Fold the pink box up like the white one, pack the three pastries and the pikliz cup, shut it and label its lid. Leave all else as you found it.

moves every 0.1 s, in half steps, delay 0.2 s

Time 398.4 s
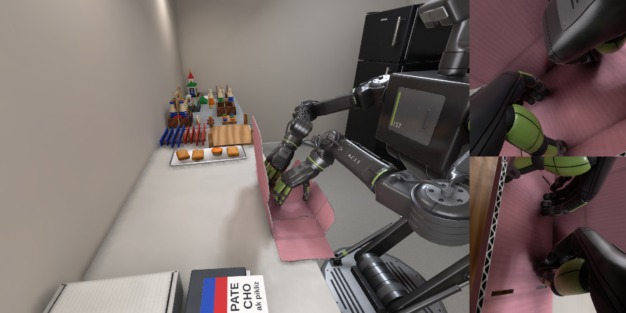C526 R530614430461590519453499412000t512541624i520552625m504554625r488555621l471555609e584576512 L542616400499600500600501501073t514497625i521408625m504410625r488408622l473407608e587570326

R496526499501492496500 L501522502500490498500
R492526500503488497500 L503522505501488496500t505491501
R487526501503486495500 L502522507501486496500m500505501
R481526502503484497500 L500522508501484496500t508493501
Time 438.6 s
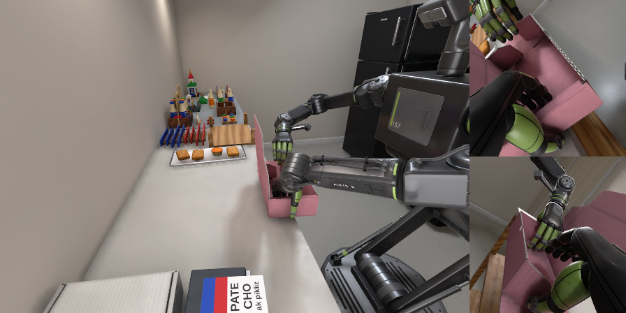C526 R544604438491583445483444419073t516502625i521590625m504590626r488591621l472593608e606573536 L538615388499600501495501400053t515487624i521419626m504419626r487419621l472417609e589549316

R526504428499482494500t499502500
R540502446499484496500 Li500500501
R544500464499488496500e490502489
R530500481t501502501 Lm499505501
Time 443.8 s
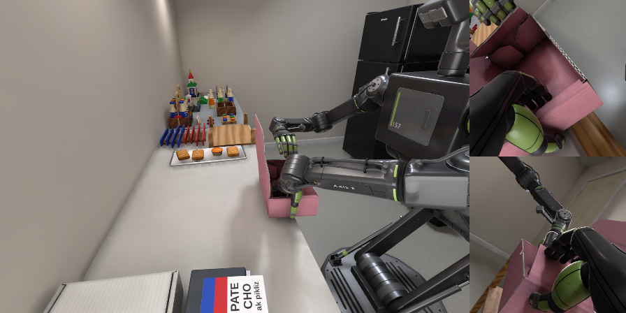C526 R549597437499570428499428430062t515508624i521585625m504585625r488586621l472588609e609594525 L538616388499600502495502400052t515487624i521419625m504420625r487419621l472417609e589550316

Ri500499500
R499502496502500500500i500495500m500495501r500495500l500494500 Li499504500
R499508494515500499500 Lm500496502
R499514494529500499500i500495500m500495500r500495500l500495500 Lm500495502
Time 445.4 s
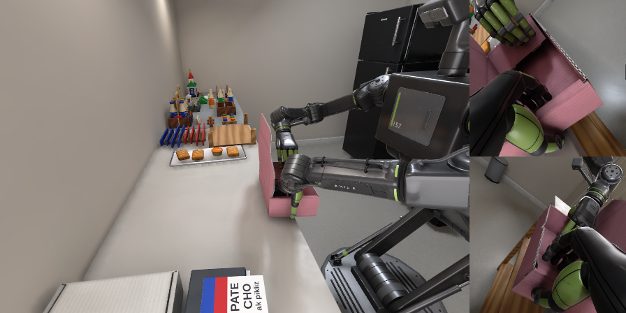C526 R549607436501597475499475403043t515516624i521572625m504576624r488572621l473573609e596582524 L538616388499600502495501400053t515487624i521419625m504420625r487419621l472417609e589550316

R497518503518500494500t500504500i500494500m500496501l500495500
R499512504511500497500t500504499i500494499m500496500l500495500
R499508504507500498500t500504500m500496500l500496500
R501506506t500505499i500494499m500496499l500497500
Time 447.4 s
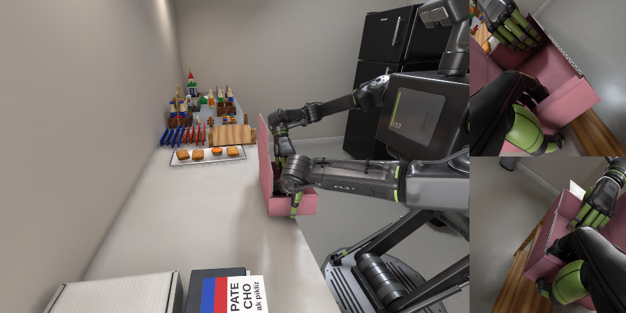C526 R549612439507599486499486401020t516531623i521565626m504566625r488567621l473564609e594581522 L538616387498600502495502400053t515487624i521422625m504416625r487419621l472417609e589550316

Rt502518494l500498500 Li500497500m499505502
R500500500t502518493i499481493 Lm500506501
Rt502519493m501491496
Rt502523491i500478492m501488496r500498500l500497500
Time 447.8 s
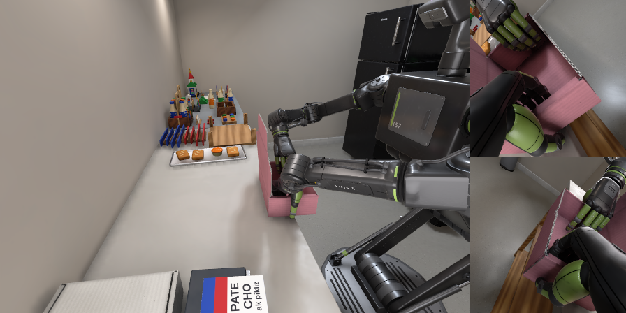C526 R549612439507599486499486401019t516531623i521564626m504566625r488566621l473564609e594581522 L538616388498600502495502400054t515487624i521419625m504417625r487419621l472417609e589550316

Rt503524491i500479493 Lm500506502
Rt503525490r500498500l500497499
Rt503527489i499481493m500492497r500498500 Li500499501m500506502
Rt503527488i499482493r500498500l500499500
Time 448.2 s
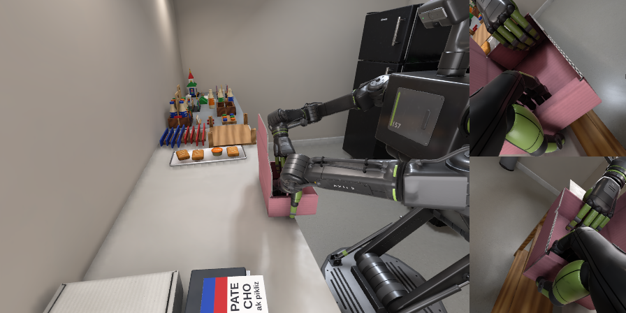C526 R549612440507599486499486401010t516533622i521557625m504559624r488564621l473561609e594581522 L538616388498600502495502400053t515487624i521420625m504418625r487419621l472417609e589550316

Rt503526488m500494498r500498500
R501498496t503528487i497482492m500493498r500498500 Lm499505501
Rt503529487i497481492m500492498r500498500l500499500
Rm501492497r500498500
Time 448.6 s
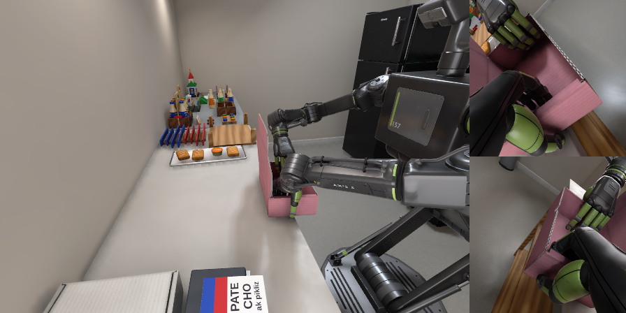C526 R549613440507599486499486401004t516536622i522554624m504555623r488562621l473559609e594581522 L538616388498600502495502400052t515487624i521420626m504419626r487419621l472417609e589550316

R497500495 Li500499500
Rt505530486i503480491m501492496r500498499l500499500
Rt503523491i503484493m500494497r500498500
Rt501508497i500495498m500498499r500500501
Rt499499500i498501500m500501500r500503501l500502500 Lm500505500
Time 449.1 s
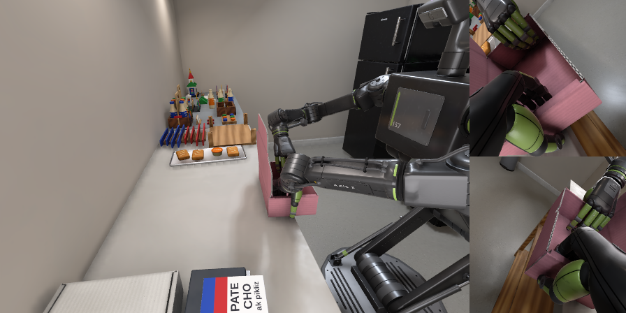C526 R549612440507599486499486401003t515536622i518554625m504555624r488559620l473558609e594581522 L538616388498600502495502400052t515487624i521420626m504419626r487419621l472417609e589550316

Rt500497500i498503500m500503500r500505500l500504500
Rt500496500i499505500m500505500r500506500l500506500
R499500498t500488501i500514500m500509500r500510500l500509500
Rt500486501i502513500m500510501r500507500l500510500 Li501499500m501506501
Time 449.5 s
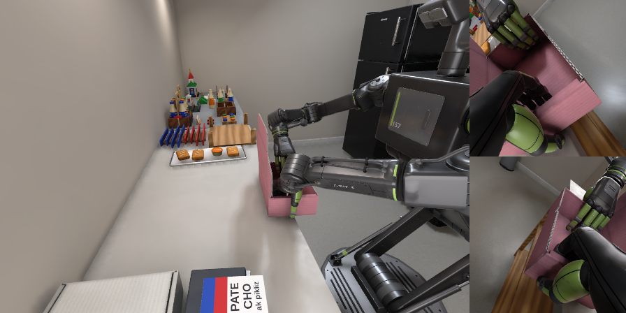C526 R549612440507599486499486401008t515533623i517556625m504557624r488561621l473560609e594581522 L538616388499600502495502400053t515487624i521419625m504419625r487419621l472417609e589550316

Rt500494501m500508501r500504500l500508500
Ri503503500
Ri503501500m500502500 Lm500507500
hold
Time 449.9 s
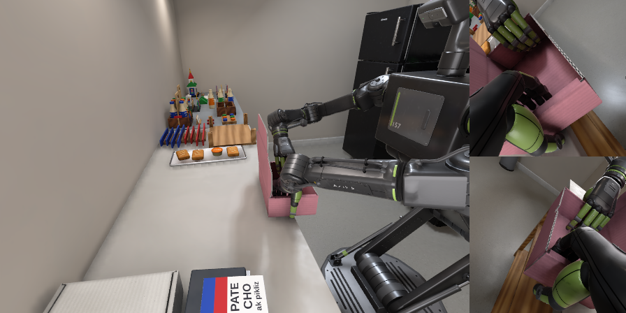C526 R548613440507599486499486401033t515521624i518569625m504568625r488570621l473571609e594581522 L538616388499600502495502400053t515487624i521419625m504419625r487419621l472417609e589550316

Rm500501500
R501498496502500500500
R501502494510500500500 Li499500500
R502504490518500500500
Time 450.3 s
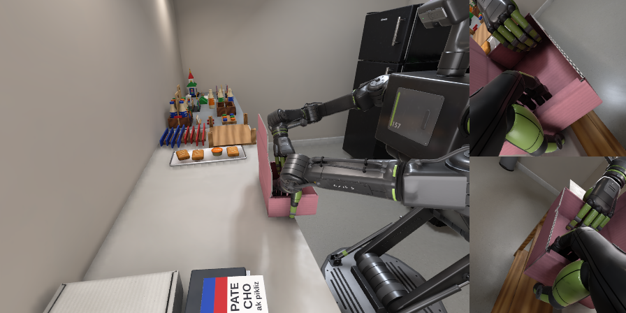C526 R548613440507599486499486401032t515523624i521570625m504570625r488570621l473573609e594581522 L538616388499600502495502400053t515487624i522419625m504419625r487419621l472417609e589550316

R500500490515500499500
Lm500507501
hold
hold
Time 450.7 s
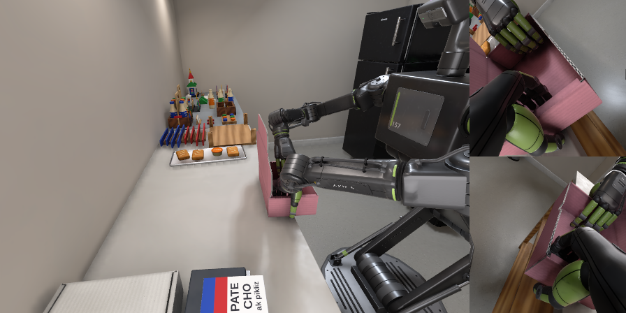C526 R549613439507600495499495400032t515523624i521570625m504570625r488570621l473573609e591580520 L538616388499600502495502400053t515487624i521420625m504419625r487419621l472417609e588550317

R501500502t500504500i500496500m500495500r499496501l500495500
R501500504 L503526486
R500498502498500500500t500504500i500496500m500495500r500496500l500495500 Li500500501
R500498500496500499500t500504500i500496500m500495500r500494500l500495500
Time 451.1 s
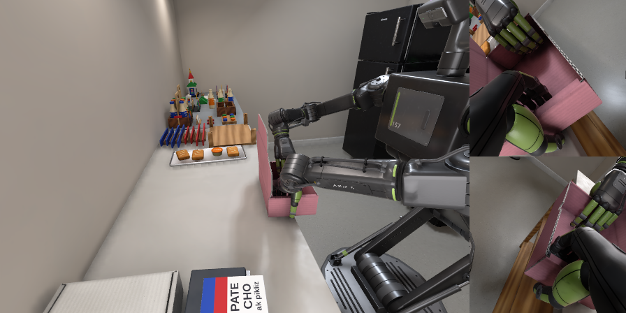C526 R549613440507600495499495400030t515524624i521569625m504569625r488570621l473572609e591579520 L538616388499600502495502400052t515487624i521420625m504419625r487419621l472417609e588550317

R500500498494500501500i500496500m500495500r500494500l500495500
R500500498492500500500t500503500i500496500m500495500r500495500l500495500
R500500498490500500500t500504500i500496500m500495500r500494500l500495500
R500500500492500500500i500496500m500495500r500494500l500495500
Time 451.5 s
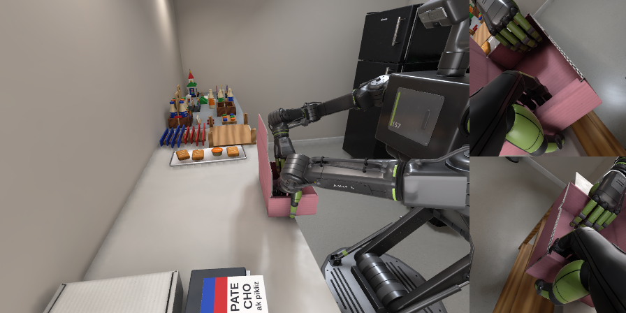C526 R549613440507599492499492400019t515529624i521564625m504562625r487562622l473565609e592580521 L538616388499600502495502400053t515487624i521420626m504419625r487419621l472417609e589550317

Rt500504500i500496500m500495500r500494500l500495500
Rt500504500i500496500m500495500l500495500
Rt500499500i500496500m500495500r500500499l500495500
Rt500499500i500495500m500500499l499500500 Li499500500
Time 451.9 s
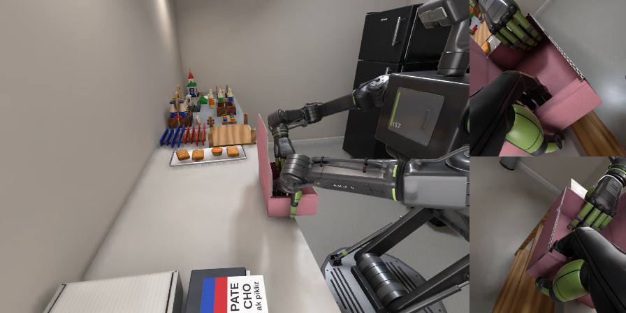C526 R549613440507599487499487401010t515533624i521559625m504556625r487556622l473558609e594581522 L538616388499600502495502400053t515487624i521420626m504419626r487419621l472417609e589550317

Ri500495500l500501500
R498500500500502500500t500502500m500498499l500500499
Rt501516495i500494497m500494498r501499500 Lm500507500
Rt503529488i499487493m501490496r501497499
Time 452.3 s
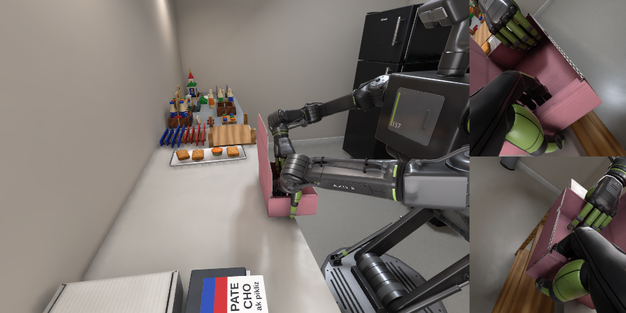C526 R549613440507599487499487401008t515532625i521554626m504555625r487556621l472557609e594581522 L538616388499600502495502400053t515487624i521420626m504419625r487419621l472417609e589550317

R500498500500500498500t505537482i499481490m501488494r501496498l501498500
R497494497501498486500t504535483r500496498 Lm500507500
R495488497504496474500i500481491m501487494
R493484496506498468500t505534483l500497499
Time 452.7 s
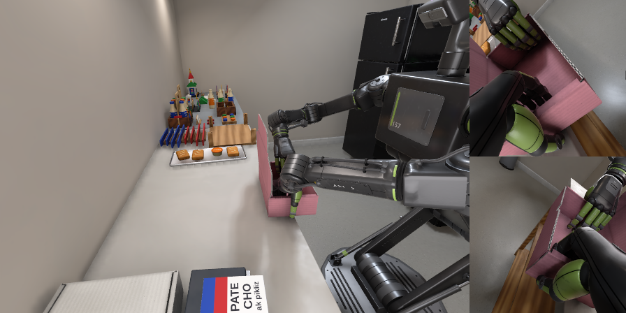C526 R549613440507599487499487401003t515535624i520554625m504554625r488555621l472557609e594581522 L538616388499600502495502400052t515487624i521420625m504419625r487419621l472417609e589550317

R493484496508498467500r501497499
R493486496510498469500
R495484497509498471500 Li501500500
R494488499507500473500 Lm501506500
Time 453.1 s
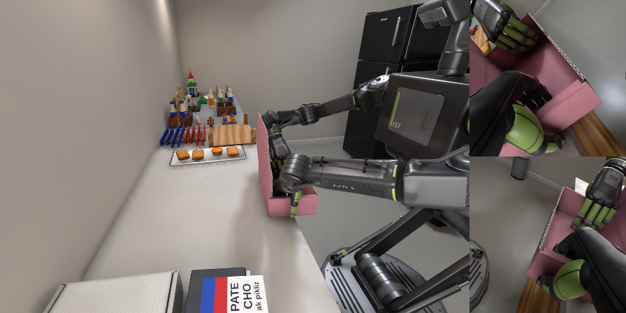C526 R549612440529595491499491400003t514535624i519553625m505553625r488555620l473555609e587580515 L538615388499600502495502400052t515487624i521420625m504420625r487419621l472417609e589550316

R494496499506500475500r500498500l499499500 Li500501500m501505500
R496504499508500477500 Lm500504500
R499506498509502480500t507535482m500488493
R499510498506502483500 Lm500502501
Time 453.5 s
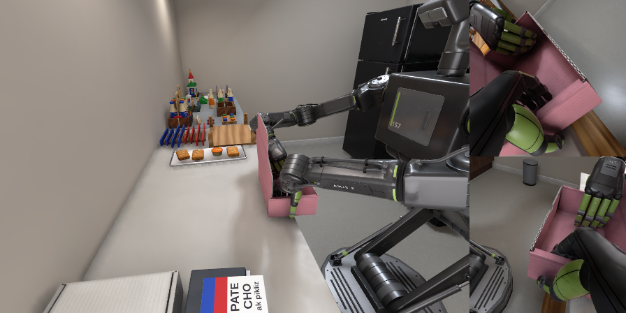C526 R548611440546589496499496400003t514535624i519553625m505553626r488554621l473555609e582579508 L538615388499600502495502400052t515487624i521418625m504422625r487419621l472417609e589550316

R499512498504502484500 Li500502501m500501501
R500516500 Li500503501m500500501
R500518500
Rt508537481i501483492 Li500504501m501500501
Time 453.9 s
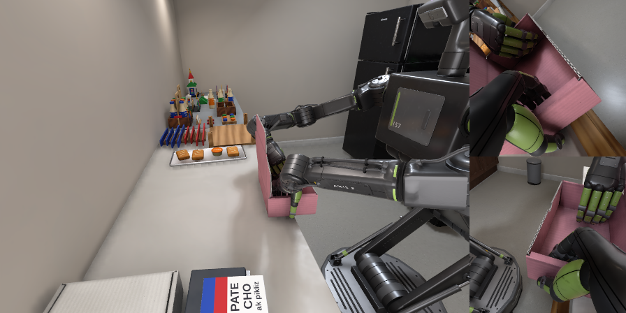C526 R548612440552585499499500400003t513534624i519552625m504553625r488554621l472554609e580579505 L538616388499600502495502400052t515487624i521418625m504423625r487419621l472417609e588550317

Lm501499501
Li500505501
Lm501498501
hold
Li501506500
R500514502501504486500t509535483i501485493m501489494r499500500 Lm500497500
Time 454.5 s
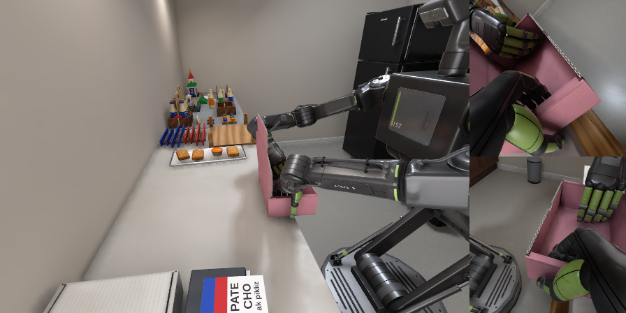C526 R548612439551586500500500400003t513534624i519552625m504553625r488554620l472554609e581579505 L538616388499600502496502400052t515487624i521418626m505422626r487419621l472417609e589550317

R502506500500502498500t508531486i501488494m501490495 L504524493i501507499
R502496500501502511500t507528488i499491496m500491495r499501501 L504520491
R500490500501500521500t506526489i496493497r500502501 L502518492492500498500i500508500m499497501
R496486499499498529500t506525490e512488528 L500518492492498500500
R490486498499496531500t507523491m501491495r500498499l501499500e510486525 L496518491492496500500i500509500m499497501
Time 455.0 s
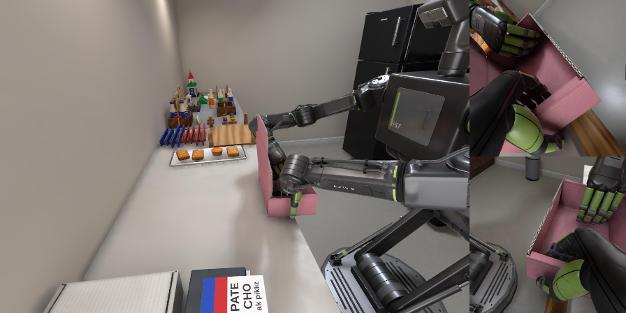C526 R548613440545589500500501400004t515534624i522552625m504553626r487554621l472554609e582579507 L538616388499600502496502400053t515487624i521417625m505421625r487419621l472417609e589550316

R484488496499496529500t507522491r500498499 L492520490494494501500m499497501
R482492498500496518500t507521492i499492497l502498500 L490520489494494501500i499509500m499497501
R484494498500496508500t506521492 L492520490i499509500
R490496498 Li498508500m499497501
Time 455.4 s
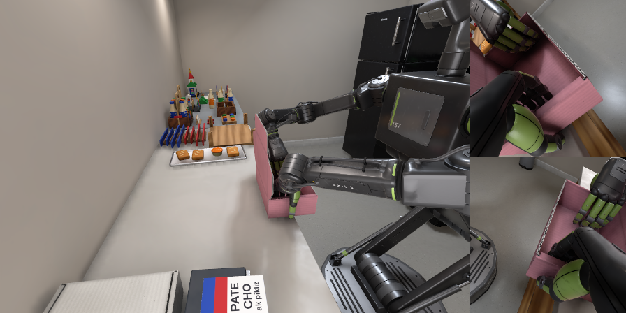C526 R545611440525597501502500400004t515534624i521553625m503554626r487555621l471555609e583577512 L536615388500600501498501400053t515487624i522418625m504420625r487419621l472417609e588549317

Ri500493497l501497499 L498522491494498501500
R500496498500502502500
R502496499
Rt505521493i499494498 Li498506499
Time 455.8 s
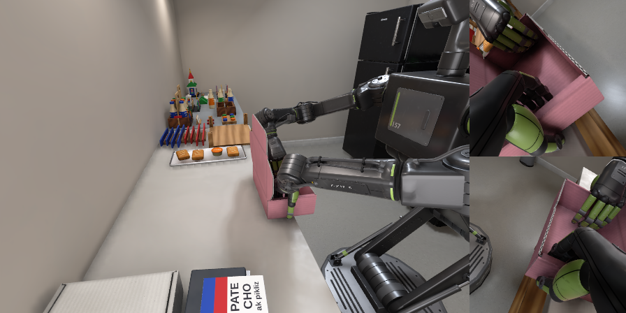C526 R543611440522598501505500400004t515534624i521553625m504554626r487555621l472555610e583576511 L535615387500600501500501400052t515487624i522421626m504420625r487419621l472417609e588550317

R500496500501502502500 Li497506499
Lm500496501 B506497500
Li498504500 B517493500
Li499502500 B529488499
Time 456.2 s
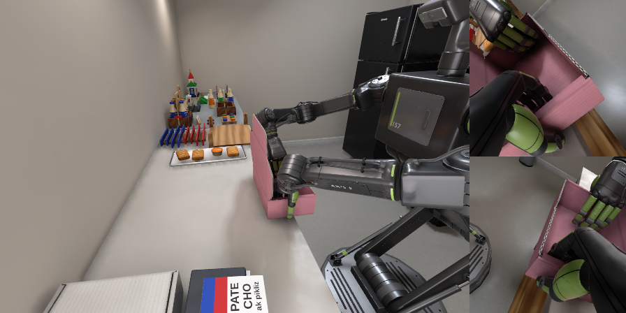C526 R543611440521598501504500400004t515534624i521553625m504554626r487555621l472555610e583577511 L535615387500600501500501400051t515487624i521423625m504420625r487419621l472417609e588550317

B539483499
Li500501501 B546480500
Rt505520492l502497499 Li500500501m500498502 B550479500
Li500499501 B550479500
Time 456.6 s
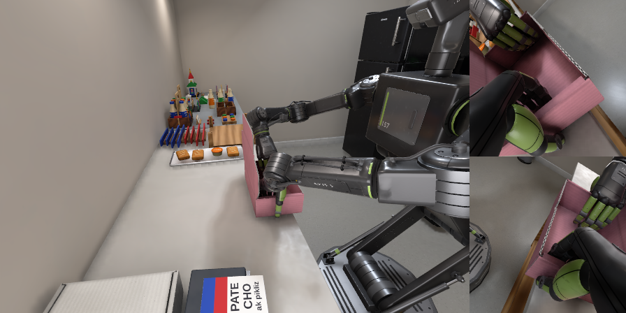C526 R532611443521598501504501400004t515534625i521553625m503554626r487556621l472555610e571576515 L524615391499600501500501400051t515487624i520423625m504419625r487419621l472417609e576550321

Li500498501 B547481500
Li500497501 B540483500
L506520491 B531487499
Li500496500 B521491500
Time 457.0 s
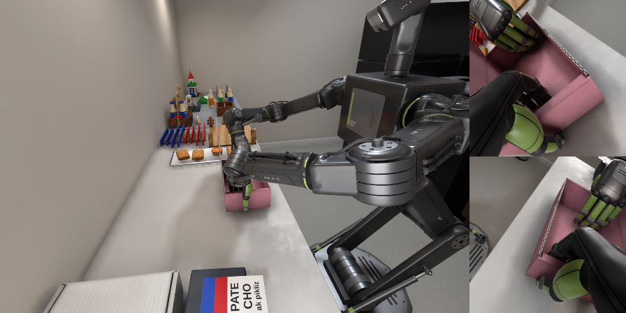C526 R509612451521598501504500400004t515534624i521553625m503554626r487556621l472555610e549576522 L501615399499600501500501400051t515487624i520423625m505419625r487419621l472417609e554549328

R505492497 Li500496500
Li500495500m498499501
Lm498499502
Li501495501
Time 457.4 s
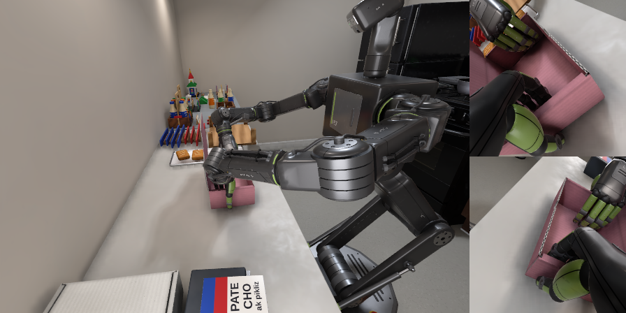C526 R498612455521598501504500400004t515534624i521553625m503554626r487556621l472555610e539576526 L491615402499600501500501400051t515487624i521423625m505419625r487419621l472417609e544549331

Ri499494498m501490494 Lm499501502
Li501496500
Lm499502501
Li501495500
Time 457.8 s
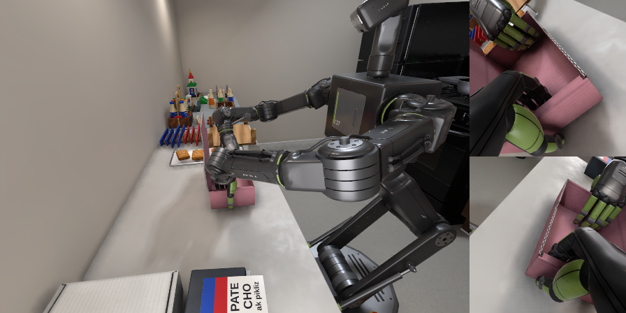C526 R500611454521598501504500400004t515534624i521553625m504554626r487555621l473555610e540576526 L491615401498600501501501400053t515487624i521421626m504417626r487419621l472417609e545549331

hold
Lm500502501
L500498498500500500500
hold
L502500500i499500500m500502501
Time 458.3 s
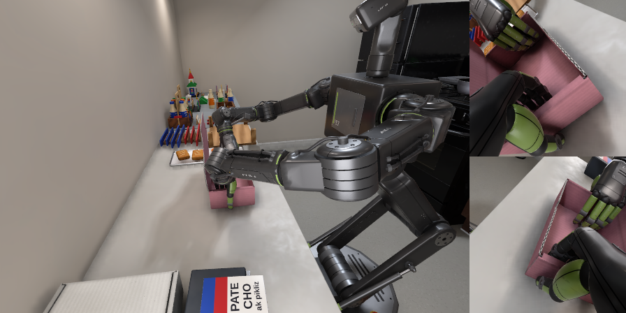C526 R499611454521598501504500400004t515534624i521553625m503554625r487555621l473555610e540576526 L491615402499600501500501400053t515487624i521420625m504418625r487419621l472417609e545549332

Li499503500m500501500
hold
Lm500499500
Rt503519493i500493497l499500500 L502498500500500500500
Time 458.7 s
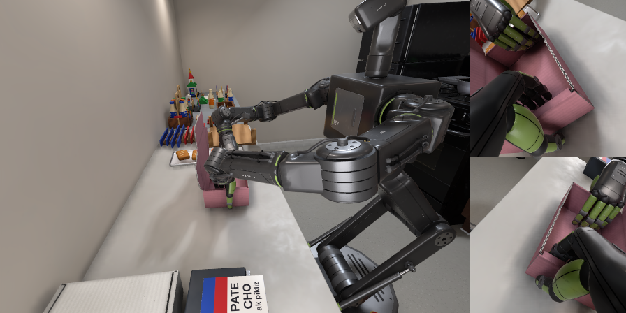C526 R499611454521598501504500400004t516535624i521554626m503553625r487554621l473553609e540576526 L491615402498600502500502400053t515487624i521418625m504421626r487419621l472417609e545550331

hold
Lm500499500
hold
R504502499500500500500t502517494i499494498m501491495 Lt500502500i500498500m500497500r500498500l501497500
Rt501508498i500497499m501496498 Lm500496499r500497500l501498500
R504500499t500499500i500501500m500501500r500501500 Lt500502500l500498500
R504494499502500500500t500498500i500502500m500503500r500503500l500503500 Lm500499500
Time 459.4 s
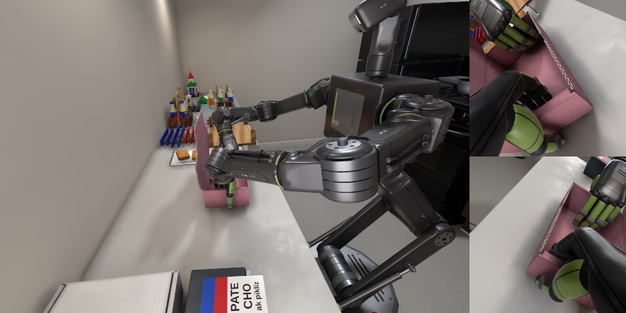C526 R499611454521598501504500400004t516535624i521554625m503553625r488554621l473553609e540576526 L491615402498600502501502400053t515487624i521419626m504419626r487419621l472416609e545549331

R504488499t500496500i500504500m499505500r500505500l500505500 L502496499
R500488498t500488500i500513500m500513500r500509500l500517500 L516478500500492500500m500501500
R497494497t499478500i500520500m500524500r500521501l499524501 L533450500500482500500
R493498496t499485500i500520500r500519501l500519500 L540426497499478494500
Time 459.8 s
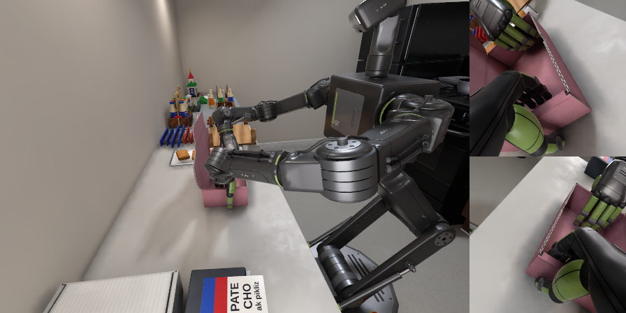C526 R500611454521598502504501400010t516531624i521557625m503556625r488557620l473556609e540576526 L491615402498600502500502400057t515489624i521417626m504416625r487417621l472415609e545549331

R487502493r500514501l500512499 L539414491503478486500e525448473
R483504494500498508500r500506500 L528422486507482481500
R485504494499498520500l500503500 L515438481508488477500
R487504495498500524500 L506460483507490481500
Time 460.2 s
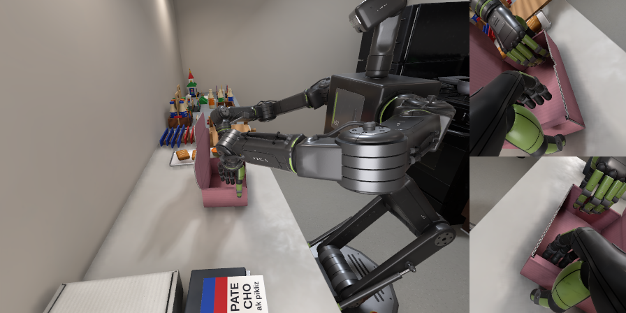C526 R498610453521598502504501400051t515513625i522579626m503580625r487578622l472580609e538576524 L498601401503600503515502401057t515489624i521417626m504417625r487417621l472415609e550540324

R487506495499500520500 L501480486505492487500
R491510496500500516500 L498490481507488487500
R495514495499500512500 L494492474511482482500
R499518494500502508500 L492492467513476481500
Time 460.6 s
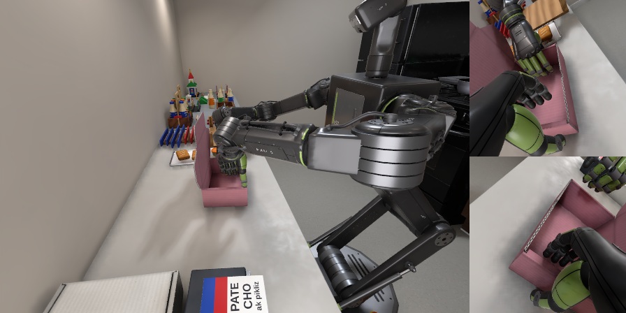C526 R493612452506600501504501400052t515513624i522580625m503580625r487581622l472583609e539577525 L501592398515598509524505403057t515489624i521417626m504417625r487417621l472415609e553538322

R501522494 L492490465514474479500
R503518497502502500500i499500500 L494490466514476479500
Rm501501501 L492492465514476479500
Ri499504501 L490494467514474477500
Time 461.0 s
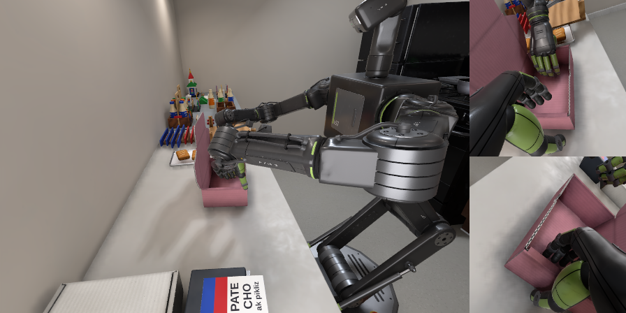C526 R492615450500600501503501400051t515513624i522578625m504579625r487581622l472583609e540578526 L500590392527594521541509409057t515489624i521417626m504417625r487417621l472415609e556541318

Rm501502501 L490492467514474477500e515502487
Ri499505501 L492492467514474477500e514508487
Ri499506501m500503501 L492490465514476479500e516520485
Ri499507501 L492492465514476479500e519524482
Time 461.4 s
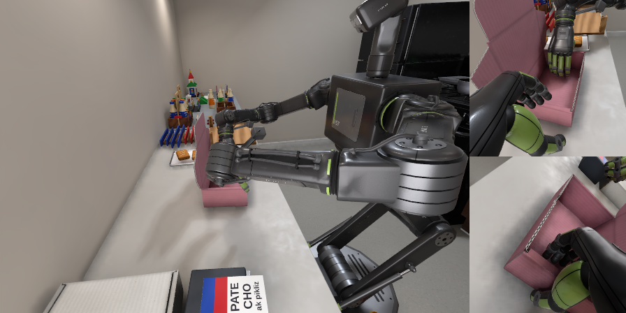C526 R492615450500600500503500400050t515513624i522577625m504579625r487581622l472583609e540579525 L498588385537585537559510420057t515489624i521417626m504417625r487417621l472415609e560543315

Rm500503501 L496496466514476479500e520528486
Ri498508501 L495492472511478482500e517522488
Ri498509501 L495494480510482486500
Ri498509500m500503501 L491496485509486490500
